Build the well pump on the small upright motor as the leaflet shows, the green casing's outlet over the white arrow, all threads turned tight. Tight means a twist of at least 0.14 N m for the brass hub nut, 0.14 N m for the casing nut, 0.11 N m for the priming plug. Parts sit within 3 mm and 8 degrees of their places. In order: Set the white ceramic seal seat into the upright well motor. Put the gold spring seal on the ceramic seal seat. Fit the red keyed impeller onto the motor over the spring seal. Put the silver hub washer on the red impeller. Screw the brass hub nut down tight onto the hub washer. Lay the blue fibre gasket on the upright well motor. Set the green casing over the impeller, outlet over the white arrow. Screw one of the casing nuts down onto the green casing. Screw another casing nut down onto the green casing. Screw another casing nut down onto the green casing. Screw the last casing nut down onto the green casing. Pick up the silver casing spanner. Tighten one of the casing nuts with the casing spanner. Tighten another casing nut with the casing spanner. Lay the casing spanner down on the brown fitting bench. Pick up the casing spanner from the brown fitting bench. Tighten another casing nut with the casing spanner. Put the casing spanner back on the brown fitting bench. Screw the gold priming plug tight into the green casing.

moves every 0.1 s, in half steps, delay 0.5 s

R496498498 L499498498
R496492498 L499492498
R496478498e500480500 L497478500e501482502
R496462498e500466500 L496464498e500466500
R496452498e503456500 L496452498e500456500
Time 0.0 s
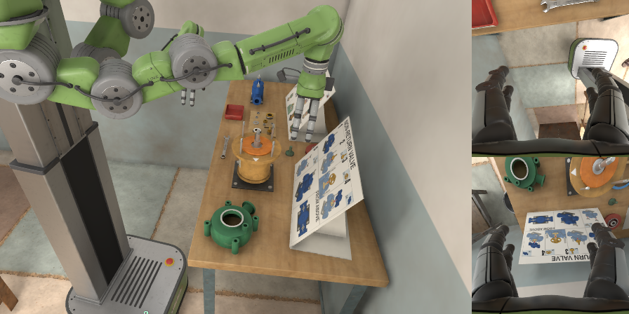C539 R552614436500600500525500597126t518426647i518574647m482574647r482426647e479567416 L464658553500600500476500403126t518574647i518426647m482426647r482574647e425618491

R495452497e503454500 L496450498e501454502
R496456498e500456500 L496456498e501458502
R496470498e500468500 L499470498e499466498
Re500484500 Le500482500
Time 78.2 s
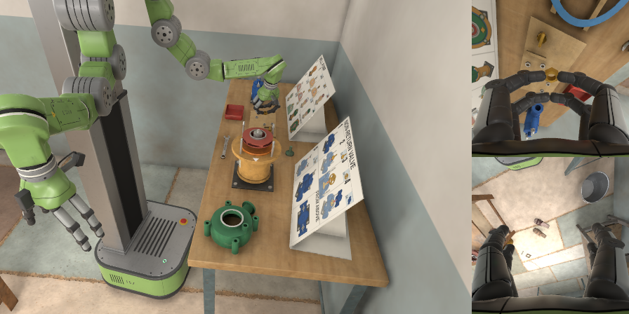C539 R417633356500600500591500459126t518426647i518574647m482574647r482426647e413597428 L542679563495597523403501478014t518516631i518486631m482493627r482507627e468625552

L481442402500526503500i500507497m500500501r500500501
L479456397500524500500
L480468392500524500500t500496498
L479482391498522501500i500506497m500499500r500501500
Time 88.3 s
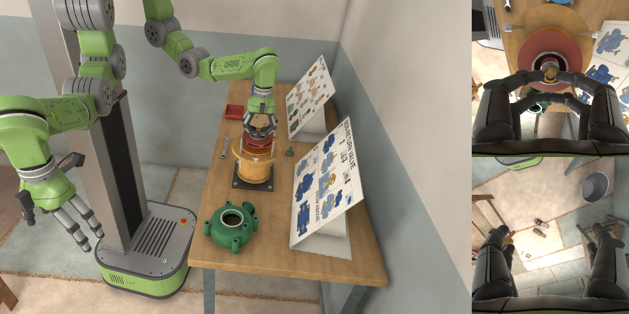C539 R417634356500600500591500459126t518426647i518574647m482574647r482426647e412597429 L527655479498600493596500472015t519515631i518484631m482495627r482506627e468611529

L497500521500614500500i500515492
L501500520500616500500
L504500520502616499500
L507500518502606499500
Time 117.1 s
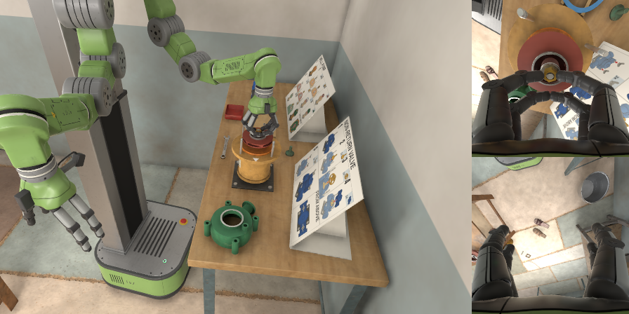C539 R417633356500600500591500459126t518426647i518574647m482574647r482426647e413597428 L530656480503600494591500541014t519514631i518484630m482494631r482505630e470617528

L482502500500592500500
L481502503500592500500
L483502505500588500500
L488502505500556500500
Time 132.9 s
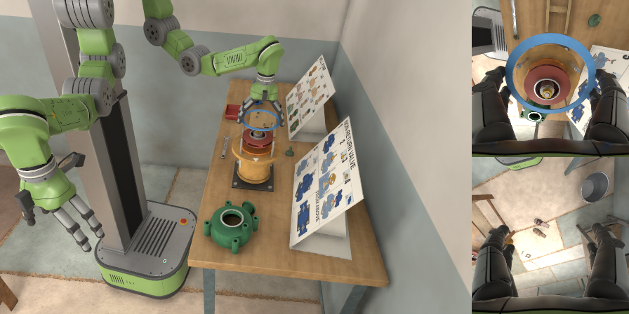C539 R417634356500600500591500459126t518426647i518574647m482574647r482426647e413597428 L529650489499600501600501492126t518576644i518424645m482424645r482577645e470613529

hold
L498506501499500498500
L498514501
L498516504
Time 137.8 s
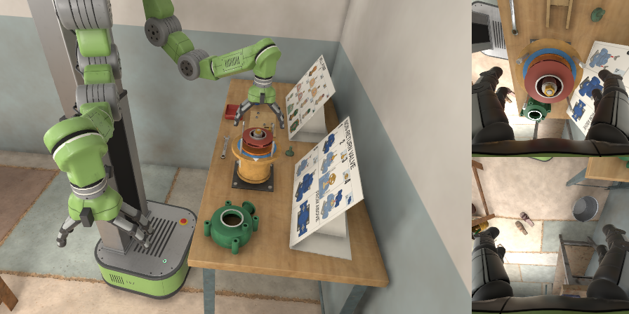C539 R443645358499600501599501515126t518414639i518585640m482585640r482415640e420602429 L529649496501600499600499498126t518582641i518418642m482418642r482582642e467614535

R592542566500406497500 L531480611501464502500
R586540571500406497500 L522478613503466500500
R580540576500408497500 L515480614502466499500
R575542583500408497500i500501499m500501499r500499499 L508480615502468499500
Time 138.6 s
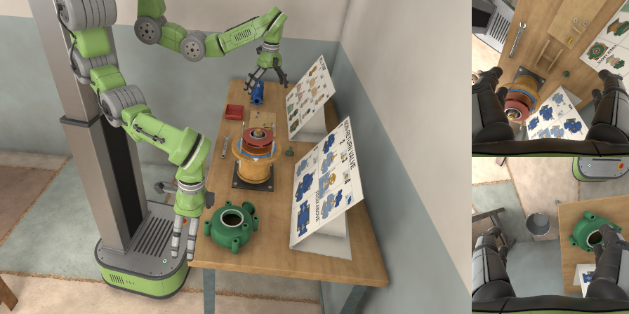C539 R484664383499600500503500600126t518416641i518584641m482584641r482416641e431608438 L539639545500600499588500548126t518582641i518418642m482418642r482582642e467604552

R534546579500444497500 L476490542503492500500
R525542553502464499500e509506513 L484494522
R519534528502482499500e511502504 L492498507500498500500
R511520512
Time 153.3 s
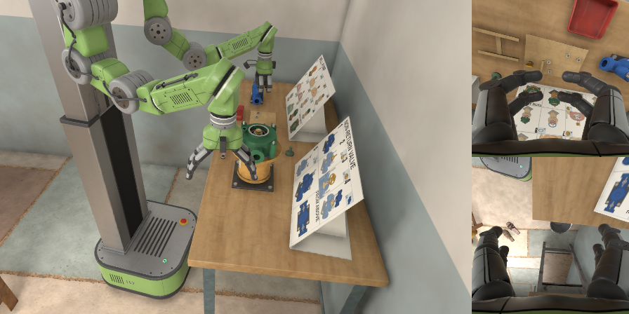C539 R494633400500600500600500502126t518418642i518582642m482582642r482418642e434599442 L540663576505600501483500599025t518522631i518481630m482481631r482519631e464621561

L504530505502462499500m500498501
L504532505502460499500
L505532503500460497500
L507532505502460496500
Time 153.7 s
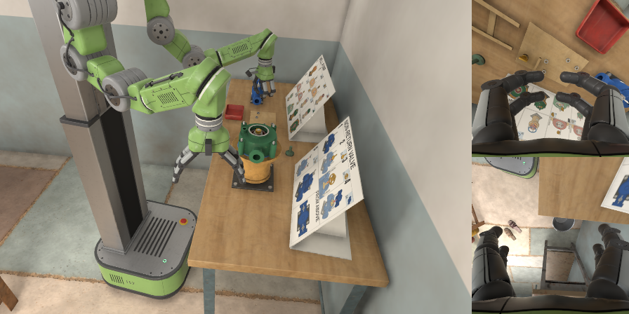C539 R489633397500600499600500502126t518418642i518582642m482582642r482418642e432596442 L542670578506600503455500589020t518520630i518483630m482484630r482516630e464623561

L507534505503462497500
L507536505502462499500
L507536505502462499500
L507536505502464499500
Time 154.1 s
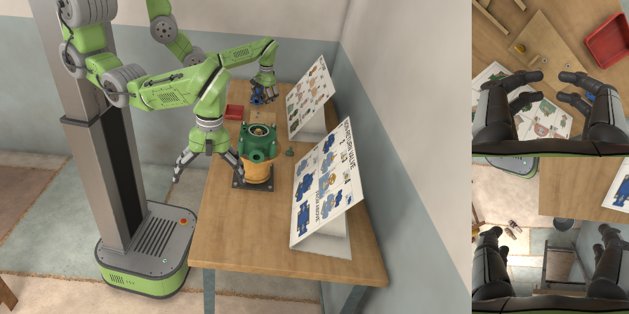C539 R489633397500600499600500502126t518418642i518582642m482582642r482418642e432595442 L544677579505600505430500572020t518518631i518482630m482482631r482518631e465624561

L507536505502468499500
L504532505500474497500
L503528503500478497500
L503524503502482499500
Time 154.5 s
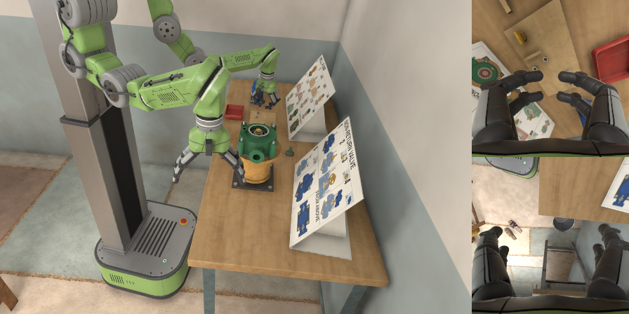C539 R489633397500600499600500502126t518418642i518582642m482582642r482418642e432595442 L545686580504600508412500548020t518518631i518482630m482482631r482518631e467624561

L501522502502488499500
L503518503
L500516500500498500500
L499510498
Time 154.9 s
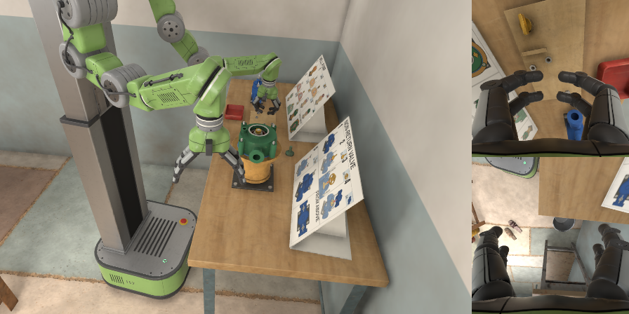C539 R490633397500600499600500502126t518418642i518582642m482582642r482418642e432595442 L547693581502600509404500527020t518518631i518482630m482482631r482518631e470624561

L498504501
hold
hold
hold
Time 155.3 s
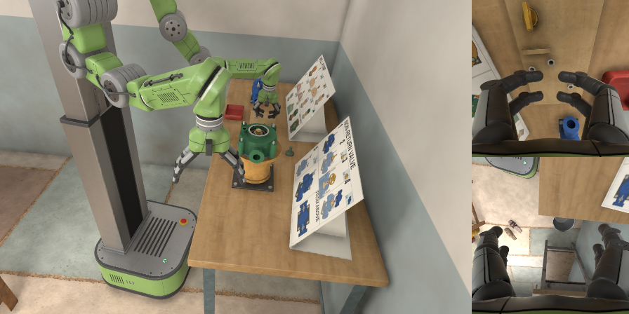C539 R489633397500600499600500502126t518418642i518582642m482582642r482418642e432595442 L548698581502599510402500519020t518518631i518482630m482482631r482518631e472624561

hold
hold
R498498501
hold
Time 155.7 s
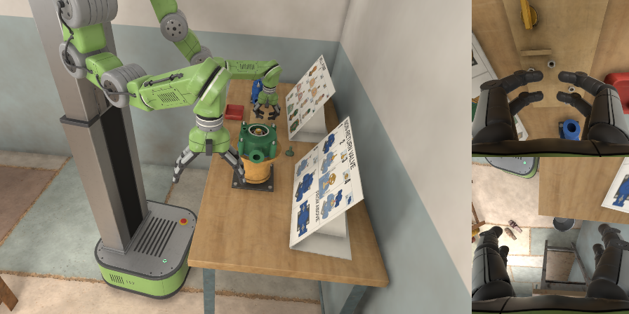C539 R490632397500600499600500502126t518418642i518582642m482582642r482418642e432595442 L548700581502599510402500519020t518518631i518482630m482482631r482518631e472623561

R498500501
hold
R498498501500498500500
L499502498e499516498
L496518498
R497500500 L496534498500498500500
L499534498
L497530500t500497500i500503500m500503500r500497500
L497516500t500495500i500505500m500505500r500495500
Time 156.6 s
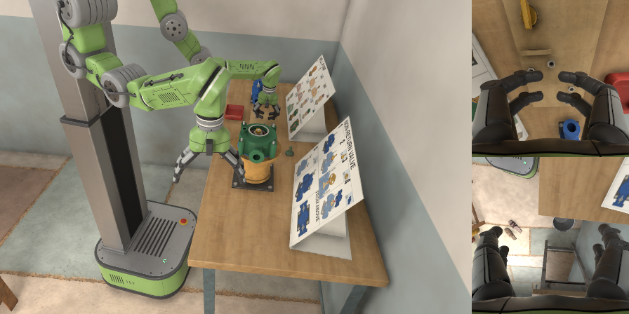C539 R490632398500600499600500503126t518418642i518582642m482582642r482418642e432596442 L548700581502599510402500519020t518518631i518482630m482482631r482518631e472625561

Lt500495500m500505500r500495500
Li500505500m500505500r500495500
Lt500497500i500505500m500505500r500495500
Lt500502500i500499500m500505500r500495500
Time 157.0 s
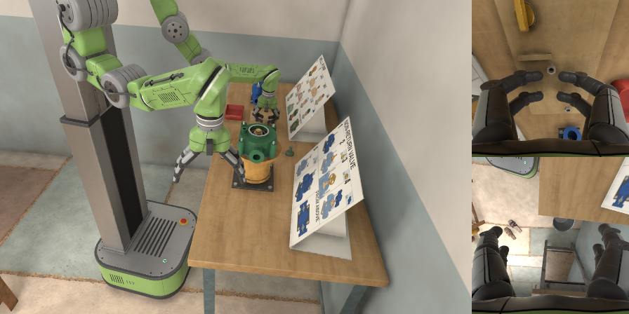C539 R490633398500600499600500503126t518418642i518582642m482582642r482418642e432596442 L548706581502599510402500518020t518518631i518482630m482482631r482518631e473625561

Li500499500m500505500r500495500
Lm500505500r500495500
Lt500500501m500503500r500498500
Lt500497500i500504499m500503498r500497498
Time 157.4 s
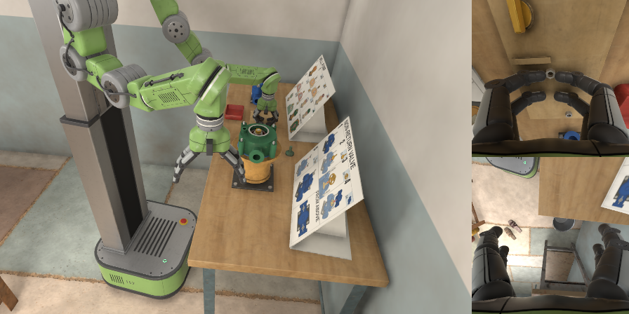C539 R490633398500600499600500503126t518418642i518582642m482582642r482418642e432596442 L548708581502599510402500518010t518513631i518487631m482487631r482512631e473625562

Lt500496499i500505498m500503497r500496497
Lm500504497
Lt500497499i500505498r500496498
hold
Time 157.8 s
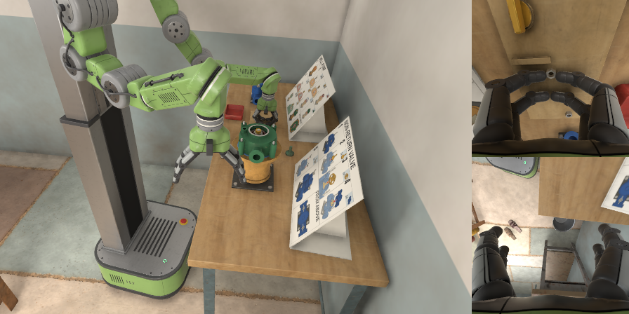C539 R490633398500600499600500503126t518418642i518582642m482582642r482418642e432596442 L548708581502599510402500518011t518514630i518487630m482493631r482507631e473625562

hold
L498498501
L498496501
L498494501502500499500
L500492500
L499490498
L497486500
L496474495
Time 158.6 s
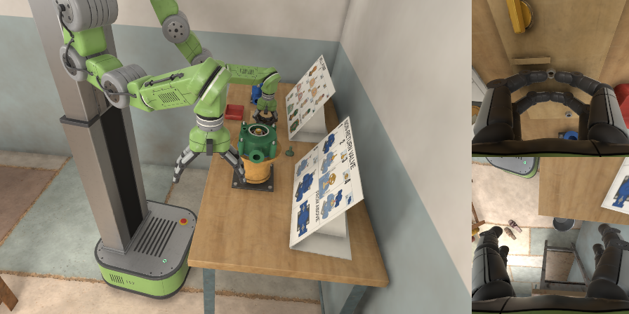C539 R490633398500600499600500503126t518418642i518582642m482582642r482418642e432596442 L548707581502599510402500518008t518513630i518488630m482494630r482506630e473625562

L494462487
L483452465
L474446443
L468444424
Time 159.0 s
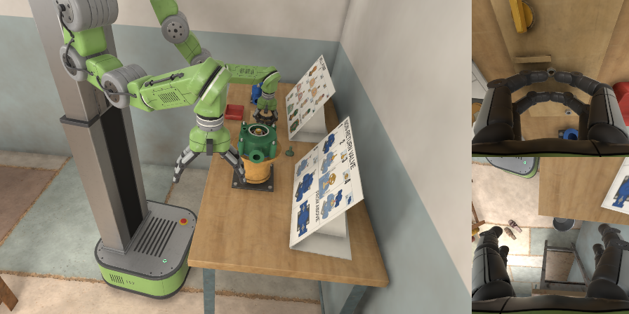C539 R490633398500600499600500503126t518418642i518582642m482582642r482418642e432596442 L548705581502599511402500518007t518512630i518489630m482494630r482506630e472626561

L466442413
L474442409498498501500
L484440405
L490442403500498503500
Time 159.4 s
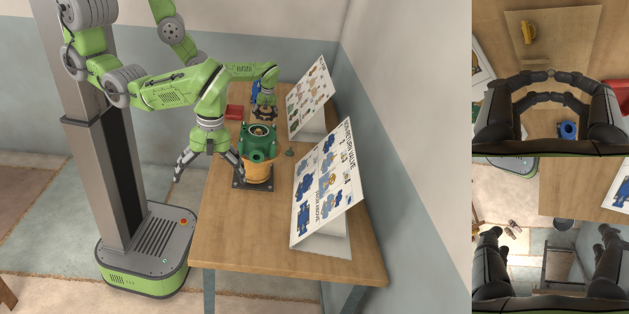C539 R490633398500600499600500503126t518418642i518582642m482582642r482418642e432596442 L545696574503599511402501519007t518512630i518489630m482494630r482506630e466628558

L490442403500498503500
L487442403
L481444402498498501500
L475444405t500496498i500504499r500496498
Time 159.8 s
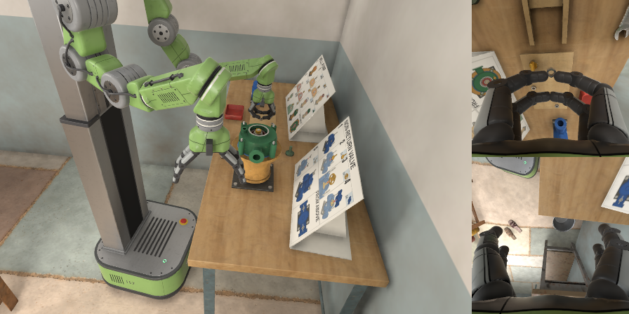C539 R490633397500600499600500503126t518418642i518582642m482582642r482418642e432596442 L539683554503599511402502518007t518512630i518489630m482494630r482506630e461629553

L471444406
L467446407
L461448412498498501500
L445456434
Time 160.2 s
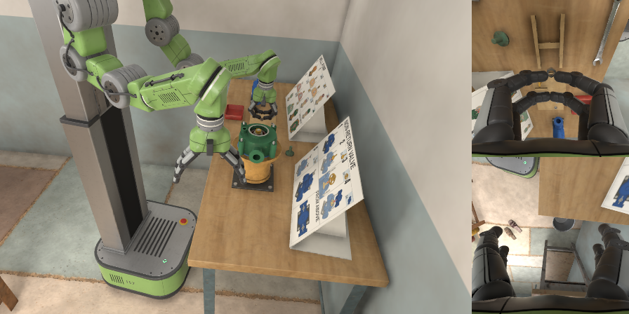C539 R490633397500600499600500503126t518418642i518582642m482582642r482418642e432596442 L537670532503599511401501516007t518512630i518489630m482494630r482506630e463626547

L433462460
L439472479
L454480490
L475490495
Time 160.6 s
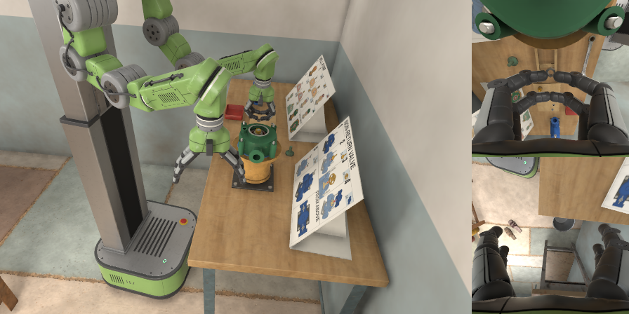C539 R490633397500600499600500503126t518418642i518582642m482582642r482418642e432596442 L530659512503599511401501516007t518511630i518488631m482494630r482506630e463621540

hold
hold
hold
L499502496
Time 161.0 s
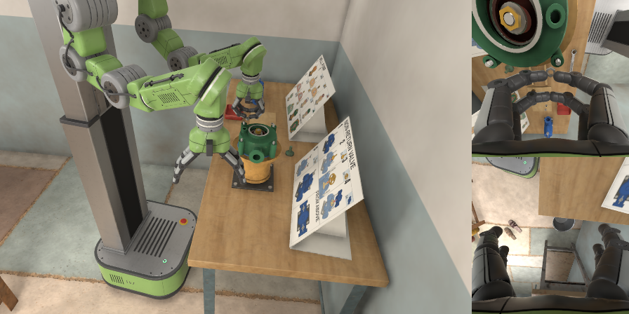C539 R489633397500600499600500503126t518418642i518582642m482582642r482418642e432596442 L517652505503599510401501515007t518511630i518488631m482494630r482506630e456615540

L496506493500500503500
L496512495
L499516498
L500512500t500498499i500505496
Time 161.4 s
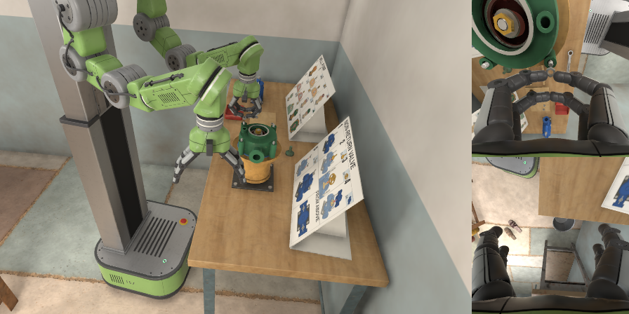C539 R490633397500600499600500503126t518418642i518582642m482582642r482418642e432596442 L517652505502599510401500515007t518511630i518488631m482494630r482506630e455615540

L500508503
Li500504497e491480505
Li500504498
Li500504499
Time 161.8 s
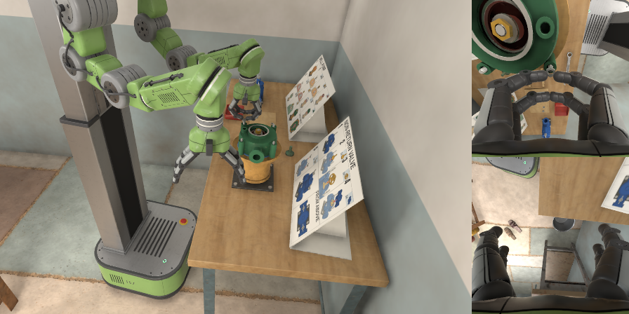C539 R490633397500600499600500503126t518418642i518582642m482582642r482418642e432596442 L517655504501599510401499515007t518511630i518488631m482494630r482506630e456616539

hold
L500500503502506499500
L506500500503546497500
L513500497503588497500
L513500494505606496500
L512500489505610496500
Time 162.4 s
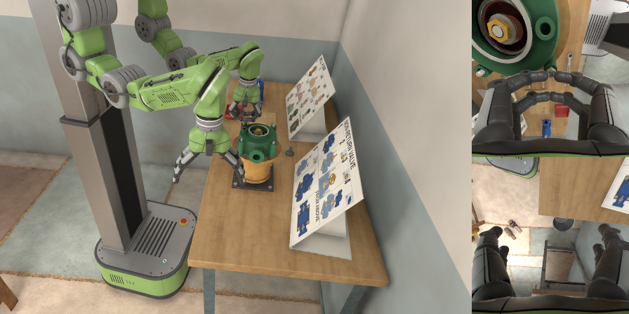C539 R490633397500600499600500503126t518418642i518582642m482582642r482418642e432596442 L517655504501599510401499515007t518512630i518489630m482494630r482506630e456617539

L508500488503610495500
L505500488502610493500
L502500487502608496500
L499500487499610498500
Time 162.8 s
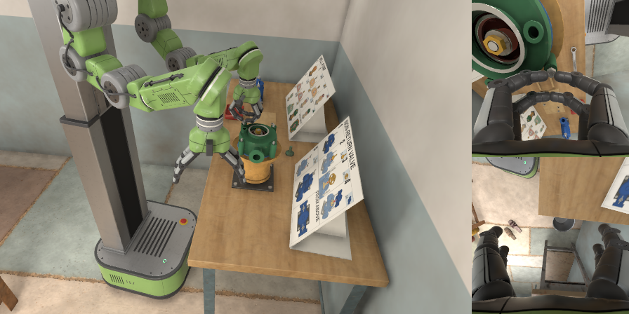C539 R490633397500600499600500503126t518418642i518582642m482582642r482418642e432596442 L519655503507599510417500556007t518512631i518489631m482494630r482506630e455617540

L497502487499610498500
L494502487500608500500
L491502489500608500500
L488500492497610500500
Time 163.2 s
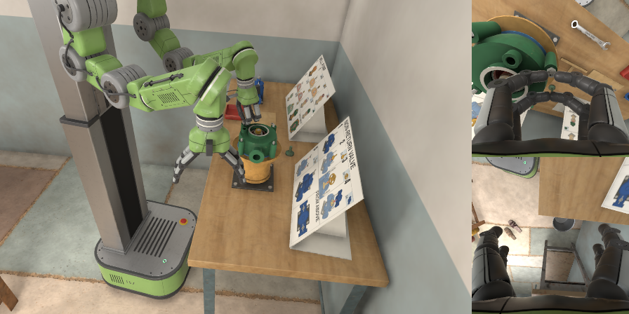C539 R490633397500600499600500503126t518418642i518582642m482582642r482418642e432596442 L521655499517599502486500599007t518512631i518489631m482494630r482506630e452618542

L485500495498610501500
L485502498500610500500
L484502500499610498500
L483500505499610498500
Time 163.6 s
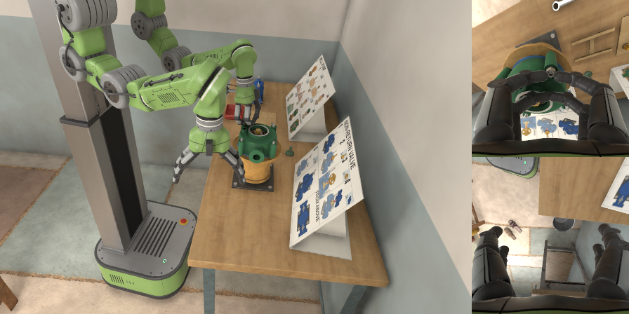C539 R489633397500600499600500503126t518418642i518582642m482582642r482418642e432596442 L520655495513599490563500578007t518512630i518488631m482494630r482506630e451617544

L485500508500610500500
L488502511500610500500
L489500515498610501500
L490500516498610501500
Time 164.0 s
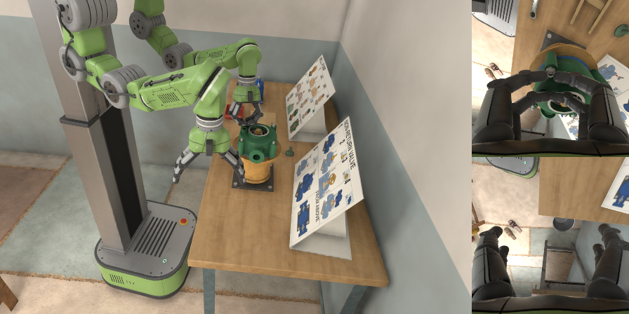C539 R490633397500600499600500503126t518418642i518582642m482582642r482418642e432596442 L516655494500599483600500505007t518511630i518488631m482494630r482506630e453613543

L493502517500608500500
L496502517500610500500
L500500518500610500500
L503500519500610500500e505482490
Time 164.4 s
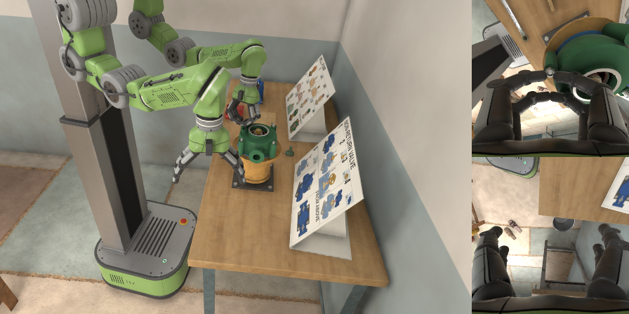C539 R489633397500600499600500503126t518418642i518582642m482582642r482418642e432596442 L512655495488599488571500429007t518511630i518487631m482494630r482506630e456606542

L506500516500610500500e501496492
L508500515500602500500e498498494
L504500510500564500500
hold
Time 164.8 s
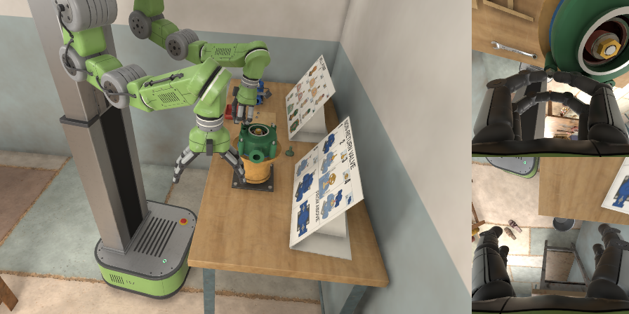C539 R490633397500600499600500503126t518418642i518582642m482582642r482418642e432596442 L511655499482598501496500400007t518511630i518488631m482494630r482506630e458598540

hold
hold
L498502501t500498499i500502499m500502499r500498499
L500502500500492500500t500501500i500501500m500501500r500499500
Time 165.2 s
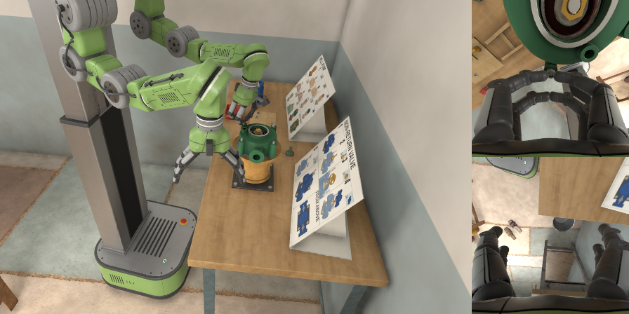C539 R490633397500600499600500503126t518418642i518582642m482582642r482418642e432596442 L513655502488599512428500431007t518512631i518489631m482494630r482506630e457597539

L496498495501452502500i500499500m500499500r500501500
L494494490501408502500t500502500i500498500m500498500r500502500
L494494487501388502500t500503500i500497500m500497500r500503500
L497496487500386500500t500503500i500497500m500497500r500503500
L497498487500386500500t500503500i500497500m500493500r500508500
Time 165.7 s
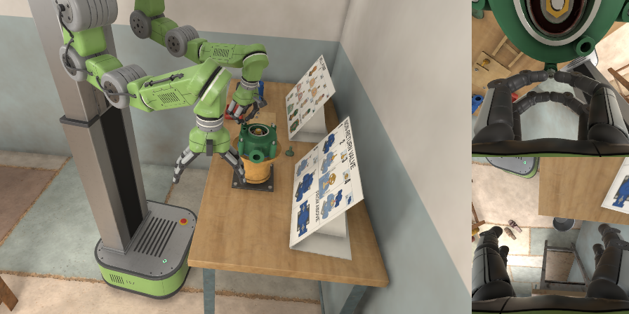C539 R490633397500600499600500503126t518418642i518582642m482582642r482418642e432596442 L513655502488599513426500433007t518512630i518488631m482493630r482506630e457597539

L498498489498386501500t500501500
L504500489498386501500
L508500488500384503500
L511498491500384503500
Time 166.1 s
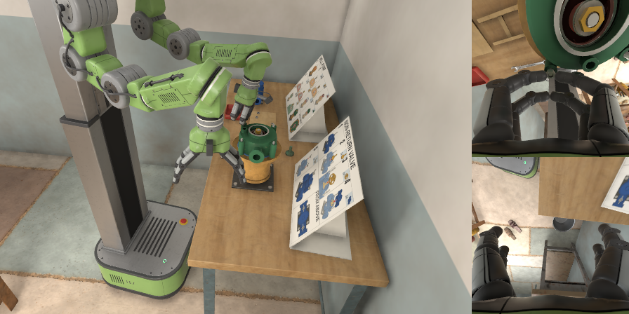C539 R490633397500600499600500503126t518418642i518582642m482582642r482418642e432596442 L512655499482598503484500401012t518515631i518486631m482491630r482508630e459602539

L513500494500384500500
L514500498500384500500
L511498501500386500500
L512498505499386498500
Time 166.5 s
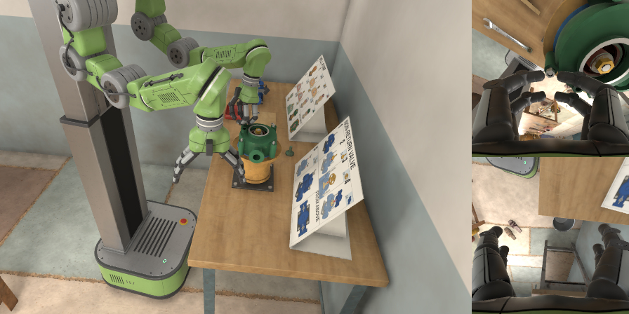C539 R489633397500600499600500503126t518418642i518582642m482582642r482418642e432596442 L513655496485598488565500424016t518516631i518484631m482485630r482515630e457612542

L512500508499386498500
L511500509500384500500
L511498512500384500500
L508498515499384498500
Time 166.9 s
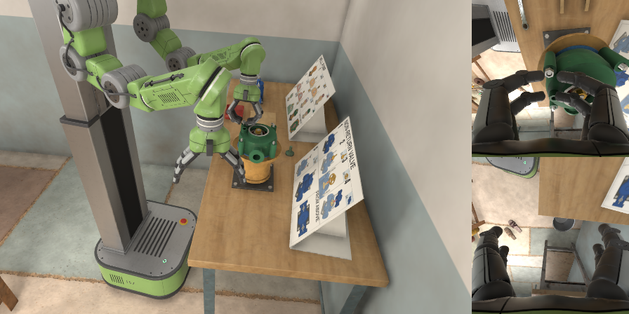C539 R490633397500600499600500503126t518418642i518582642m482582642r482418642e432596442 L516655494500598481600501501016t518516631i518484631m482485630r482516630e454621543

L503500516500384497500
L499500517502386499500
L496498517500386500500
L493500517500384500500
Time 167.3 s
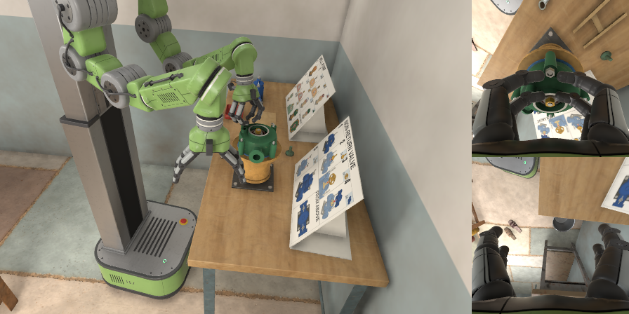C539 R490633397500600499600500503126t518418642i518582642m482582642r482418642e432596442 L519655496515598487563500577016t518516631i518484631m482485630r482516630e451625543

L491502514502384499500t500496500i500503500m500502500r500497500
L488504511502386499500t500494500i500505500m500505500r500495500
L489506509502396499500t500494500i500505500
L491504508502434499500t500500499i500502499m500502500r500498500
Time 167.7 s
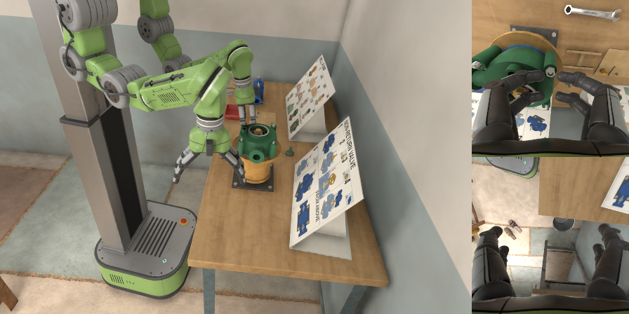C539 R490633397500600499600500503126t518418642i518582642m482582642r482418642e432596442 L521654500521598504482500598016t518516631i518484631m482485630r482516630e453625540

L495502504500484500500t500496497i500505496m500504497r500495497
L504502499500546500500t500496497i500507495m500505496r500494496
L512502495500594500500t500498499i500504498m500502498r500498498
L511502491500614500500t500497499i500504499m500501500r500499500
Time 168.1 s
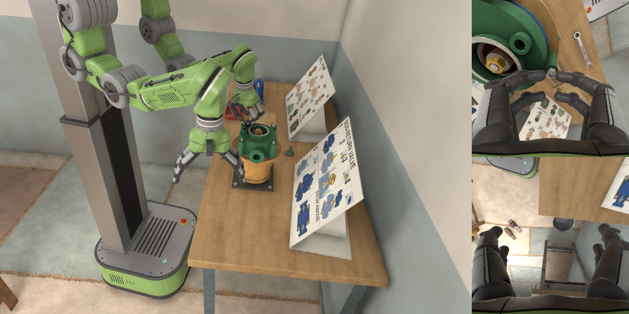C539 R490633397500600499600500503126t518418642i518582642m482582642r482418642e432596442 L518655502510598519413500549010t518514631i518487631m482487630r482513630e456619537

L508502491500616500500t500496499i500504499m500501501
L504502489500616500500r500499500
L502502487499618498500m500501500
L499502487497618500500i500505498
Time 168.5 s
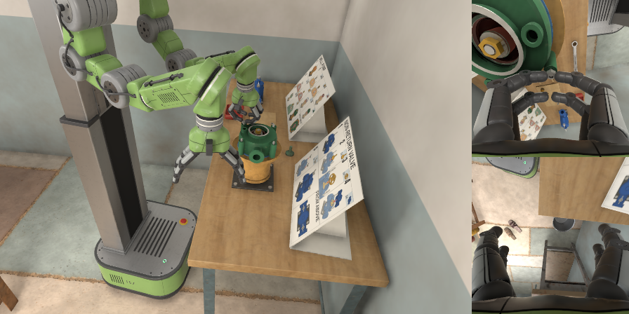C539 R490633397500600499600500503126t518418642i518582642m482582642r482418642e432596442 L518656502512597519416499554008t518513630i518489629m482492627r482507628e454620538

L497502487500616500500
L494502490499618498500
L491502489499618498500
L489502494499616498500i500505498
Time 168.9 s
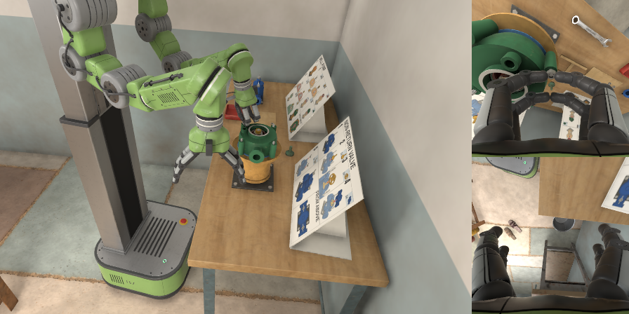C539 R489633397500600499600500503126t518418642i518582642m482582642r482418642e432596442 L520656499522598504486499599008t518513630i518489630m482493628r482508628e450622543

L486502496499618498500
L486502499499618498500
L486502502498618501500
L486502505498618501500t500498499
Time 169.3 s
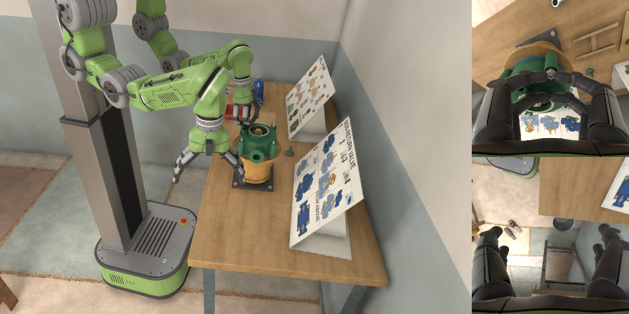C539 R489633397500600499600500503126t518418642i518582642m482582642r482418642e432596442 L519656496516598485567500574008t518512630i518488630m482493628r482507628e449621545

L487502509497618500500
L489502512497618500500
L491502514499616498500
L493502514499618498500
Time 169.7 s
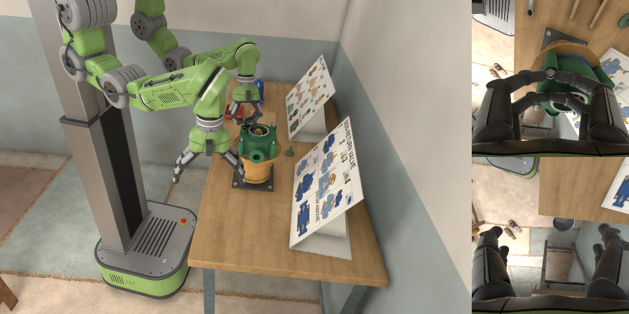C539 R490633397500600499600500503126t518418642i518582642m482582642r482418642e432596442 L516656494499598478600500496008t518512630i518488630m482493628r482507628e453617544

L496502517498618501500
L499502517498618501500
L502502517500618500500
L506502516500618500500
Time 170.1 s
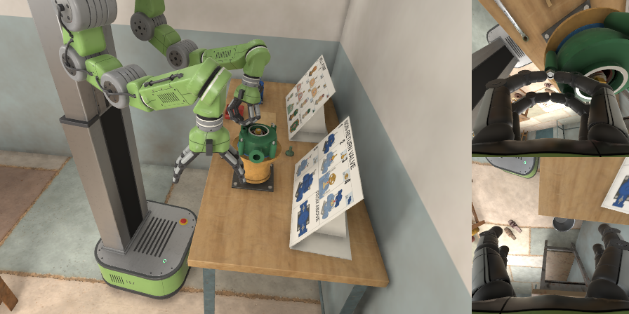C539 R489633397500600499600500503126t518418642i518582642m482582642r482418642e432596442 L512656496482597486562501421008t518512630i518488630m482493628r482507628e458608541

L508502515498610501500
L504502510498568501500
L500502506500526500500
Lt500496498i500506497m500501499r500498499
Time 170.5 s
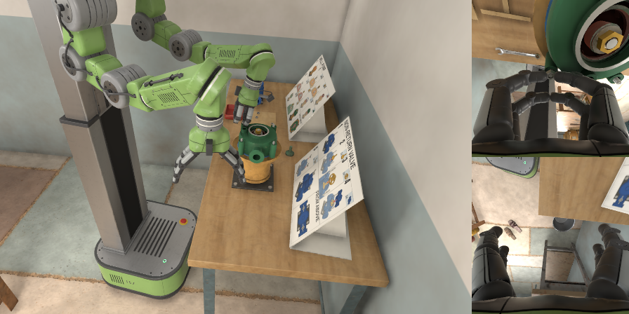C539 R490633397500600499600500503126t518418642i518582642m482582642r482418642e432596442 L512656500478597505479500402008t518512630i518488630m482493628r482507628e461598538

Lt500494498i500508497m500504499r500496499
Lt500495498i500507498m500503499r500497499
Lt500498499i500502499m500501500r500499500
L497500503500492500500t500501500i500499500m500499500r500502500
